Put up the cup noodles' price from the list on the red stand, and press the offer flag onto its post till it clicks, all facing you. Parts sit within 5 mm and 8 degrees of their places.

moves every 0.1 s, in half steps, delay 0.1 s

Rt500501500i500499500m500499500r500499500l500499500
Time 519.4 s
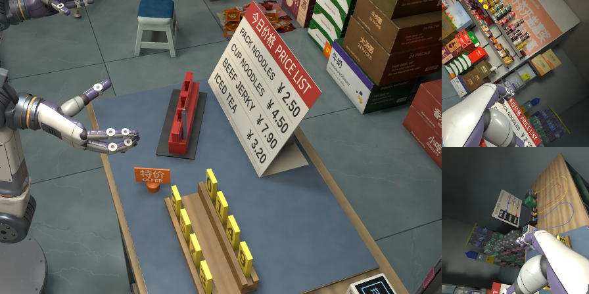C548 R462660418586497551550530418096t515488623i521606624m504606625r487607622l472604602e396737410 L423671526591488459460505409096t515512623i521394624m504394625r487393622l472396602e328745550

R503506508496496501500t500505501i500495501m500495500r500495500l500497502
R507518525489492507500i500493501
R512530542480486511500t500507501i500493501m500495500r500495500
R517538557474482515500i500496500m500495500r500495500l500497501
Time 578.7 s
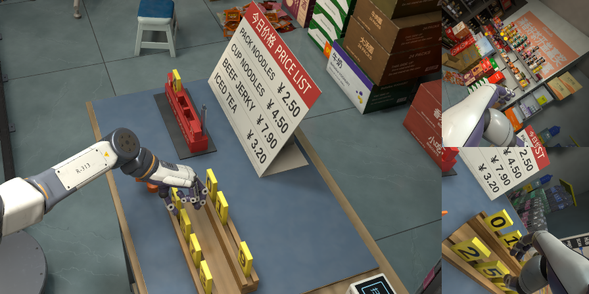C548 R493735417524592468593489535034t515522625i524571625m506572625r490540566l478539560e412669360 L400671555598488486486505401096t515512623i521394624m504394625r487393622l472396602e302745552

hold
hold
R499524502t500506500i500495500m500495500
R497548501498502499500
R498554499t499505500i500495500m500495500
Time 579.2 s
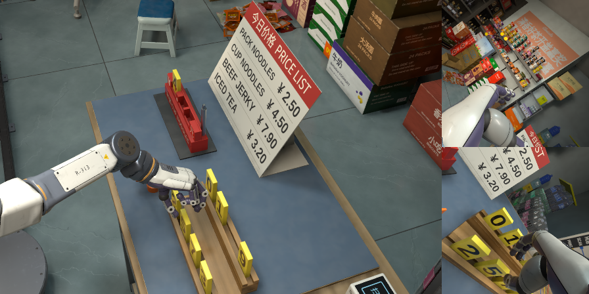C548 R493736417524592468593488535032t516523625i524570625m506570625r490540566l478539560e411668360 L400671555598488486486505401096t515512623i521394624m504394625r487393622l472396602e302745552

R501540498t499505500i500495500m500495500
R500522500t500505500i500495500m500495500
Rt500505500i500495500m500495500
Rt500505500i500495500m500495500
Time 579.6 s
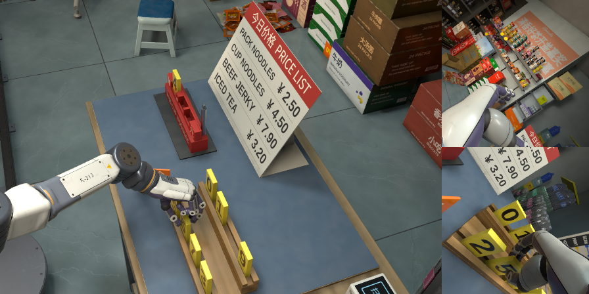C548 R492745417523591467593489534019t515529625i524564625m506564625r490540566l478539560e413672361 L401671555598488486486505401096t515512623i521394624m504394625r487393622l472396602e302745552

Rt500505500i500495500m500495500
Rt500505500i499495500m500495500
Rt500502499i499499499m500499499
Rt501510496i499496498m499496497r500500499l501500499
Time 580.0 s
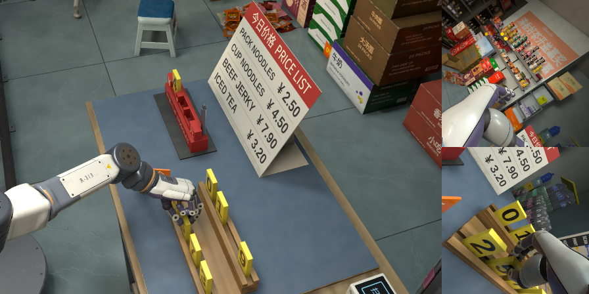C548 R492745417524591467593488534009t515534625i524558626m507558626r490540566l478539560e413672361 L400671555598488486486505401096t515512623i521394624m504394625r487393622l472396602e302745552

Rt502518493i499493497m499493496r500500497l501500497
Rt502522491i498490496m499490495
R500498500t502521492r500500497l501500497
R500486500r500500497
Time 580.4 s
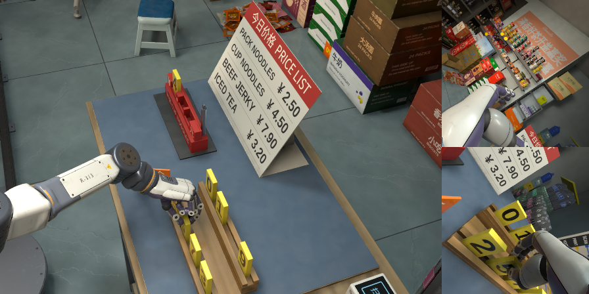C548 R492745417524591467593489534007t515536624i524558625m506558625r490540564l479539558e413672361 L400671555598488486486505401096t515512623i521394624m504394625r487393622l472396602e302745552

R500470500m500490496l501500498
R500450500r500500497l500500498
R499442502
R499458502r500501497l500500498
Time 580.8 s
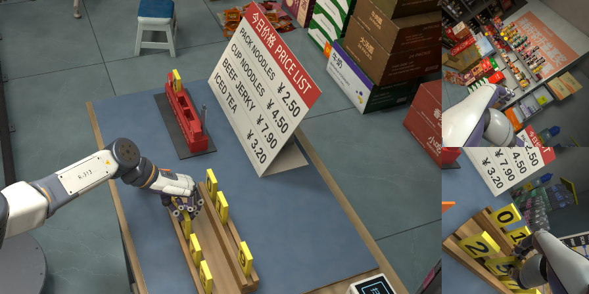C548 R492739417524591467593488534007t515536624i523557625m506558625r490540560l479539555e412670361 L400671555598488486486505401096t515512623i521394624m504394625r487393622l472396602e302745552

R500482500
hold
Rr499501499l500501499
hold
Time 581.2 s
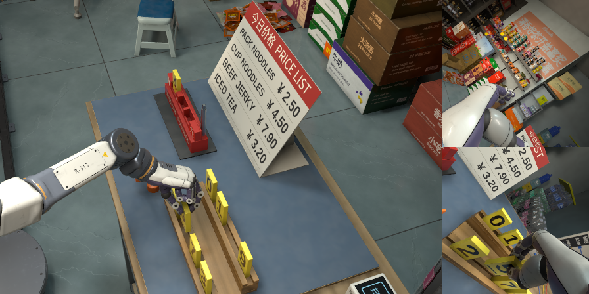C548 R492734417524591467593488534007t515536624i523557625m507558625r491541557l479539553e411668360 L400671555598488486486505401096t515512623i521394624m504394625r487393622l472396602e302745552

R500480504
R500444511r500501499l500501499
R498412523
R497400538
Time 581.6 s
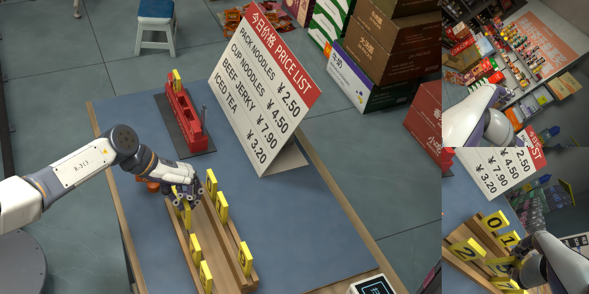C548 R492729418524591467593488535007t515536624i523557625m507558625r490542557l478541552e411667360 L400671555598488486486505401096t515512623i521394624m504394625r487393622l472396602e302745552

R496406559
R495418576
R497436592e561548564
R494454602
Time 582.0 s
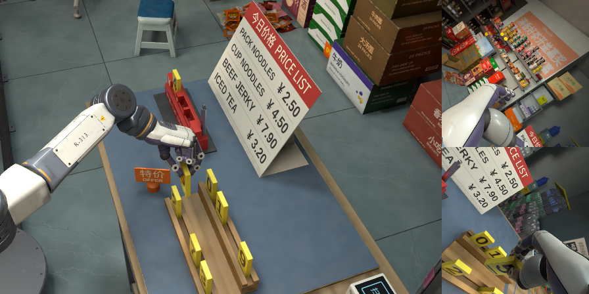C548 R492710429524591467593488535007t515536624i523557625m507558625r490542556l478541551e416672364 L400671554598488486486505401096t515512623i521394624m504394625r487393622l472396602e302745552

R495468611
R491484614497498501500
R493496615
R493506615
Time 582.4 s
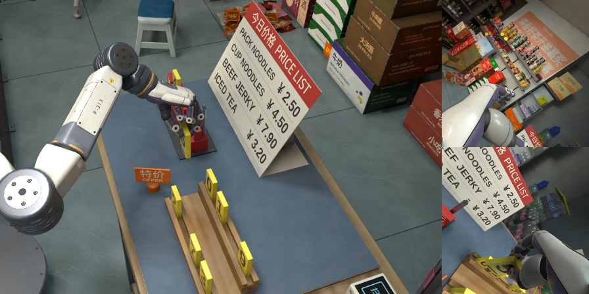C548 R491703451523591467593489535007t515536624i523557625m507558625r490542556l478541551e429681382 L400671555598488486486505401096t515512623i521394624m504394625r487393622l472396602e303745552

R493516615
R492522612
R492526612
R491530610498500499500e515514600
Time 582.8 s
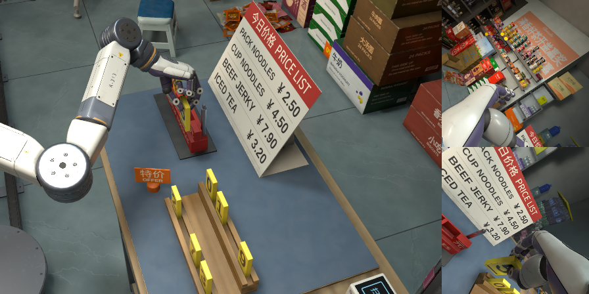C548 R489706474523591466593489535007t515536624i523557625m507558625r490542556l478541551e437688404 L400671555598488486487505401096t515512623i521394624m504394625r487393622l472396602e303745552

R491534610
R494538609
R493542606
R493544600
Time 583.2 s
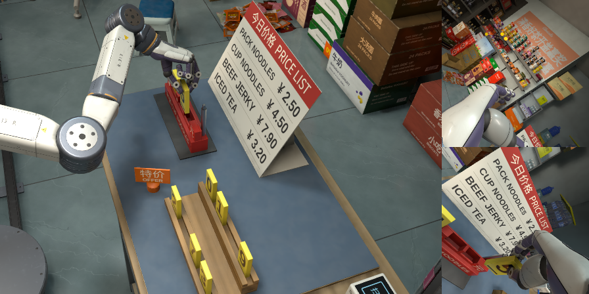C548 R488712496523591465593490535007t515536624i523557625m507558625r490542556l478541551e440691425 L400671555598488486486505401096t515512623i521394624m504394625r487393622l472396602e302745551

R494542585500498500500
R495536561
R497524536
hold
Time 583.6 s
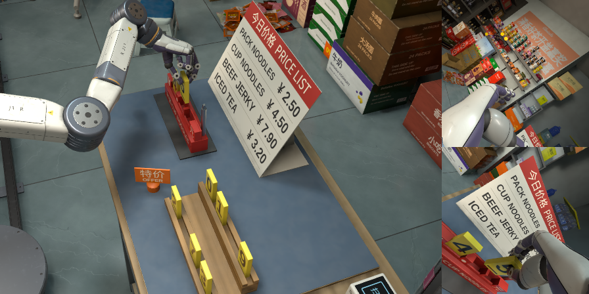C548 R487721514523591465593490536007t515536624i523557625m507558625r490542556l478541551e437694441 L400671555598488486486505401096t515512623i521394624m504394625r487393622l472396602e302745551

hold
hold
R500500500
hold
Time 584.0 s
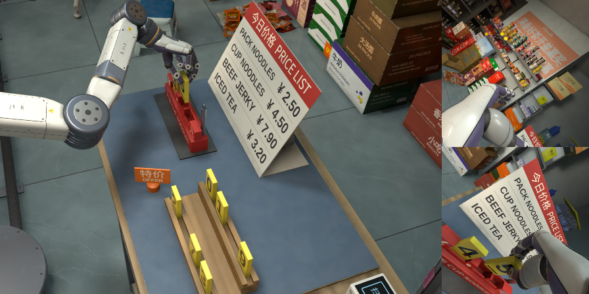C548 R487722515523591465593490536007t515536624i523557625m507558625r490542556l478541551e437695443 L400671554598488486486505401096t515512623i521394624m504394625r487393622l472396602e302745552

R499506502
R498512499
R498520499
R500524500
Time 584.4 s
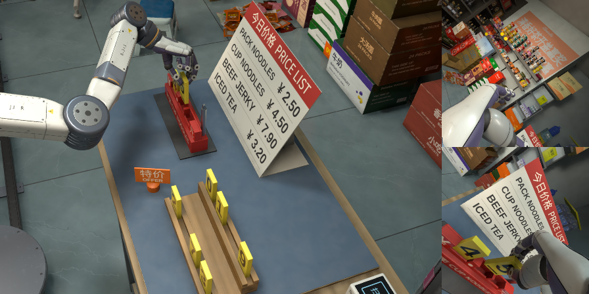C548 R487724516523591465593490536007t515536624i523557625m507558625r490542556l478541551e437695443 L400671555598488486486505401096t515512623i521394624m504394625r487393622l472396602e302745552

R500530500
R500534500e498508495
R500534500
R500530500
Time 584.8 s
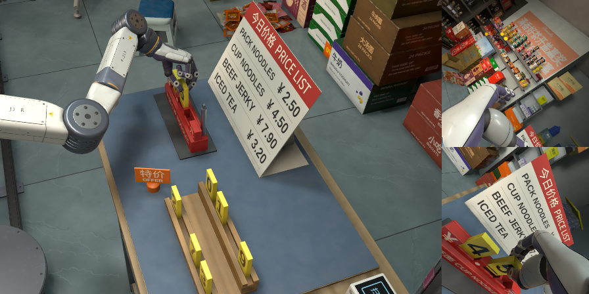C548 R487730516523591465593490536007t515536624i523557625m507558625r490542556l478541551e436697442 L400671555598488486486505401096t515512623i521394624m504394625r487393622l472396602e302745552

R500524500
R500516500
R500508500
hold
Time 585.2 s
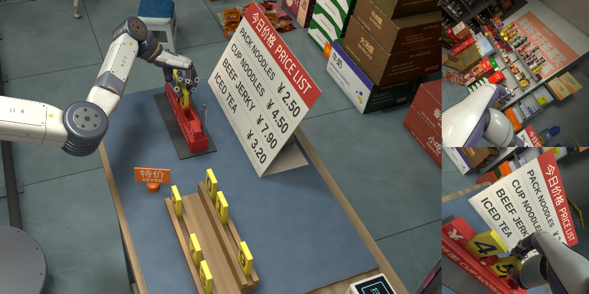C548 R487734516523591465593490536007t515536624i523557625m507558625r490542556l478541551e435699442 L400671555598488486486505401096t515512623i521394624m504394625r487393622l472396602e302745552

hold
Rt501515495i499493498m499492496r500501500
R500498500t500505499i500498500m500497499
Rt500499500i500501500m500501500r500499500
R500492500t500497500i500503500m500503500r500499500
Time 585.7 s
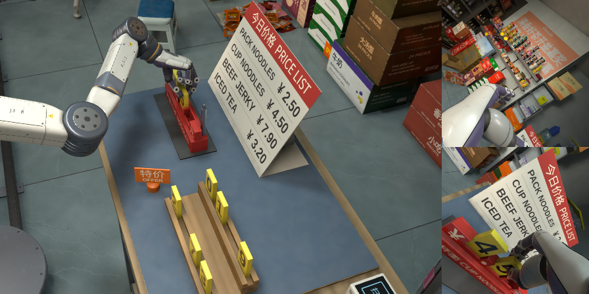C548 R487734516523591465593490536008t515535624i524558625m506558625r490543556l478541551e435699442 L400671555598488486486505401096t515512623i521394624m504394625r487393622l472396602e302745552

R500472500t500496500i500505500m500505500
R502448496t500488500i500513500m500513500r500500503l500500503
R508430473501500498500t500490500i500510500m500511500r500499504l500499503
R516428444502500496500m500506500r500499507l501498506
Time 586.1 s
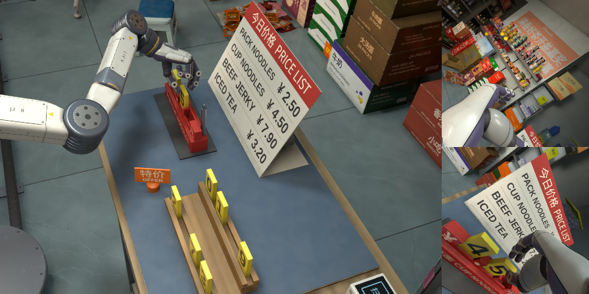C548 R487729515523591465593490536021t515529624i524565625m507565625r490542557l478541552e436697442 L400671555598488486486505401096t515512623i521394624m504394625r487393622l472396602e302745552

R522444416503500497500i500502500
R526464400503500497500r500500504l501499504e512484403
R530482393503500497500e505488393
R530490391504500495500r500500502e497490392
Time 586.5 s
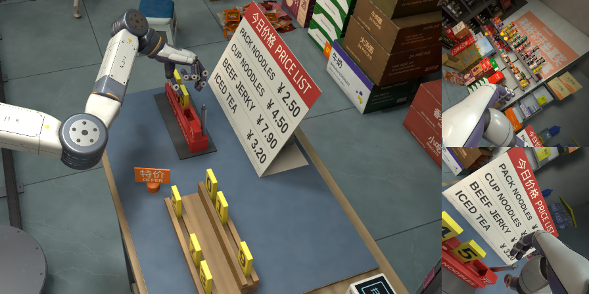C548 R491718500526591467592487536034t514522624i524571625m507571625r490541564l479539558e439694427 L400671555598488486486505401096t515512623i521394624m504394625r487393622l472396602e302745552

R530498391504500495500e488494392
R530500391504500495500e481490393
R530508393504500495500e477484398
R530510393504502495500
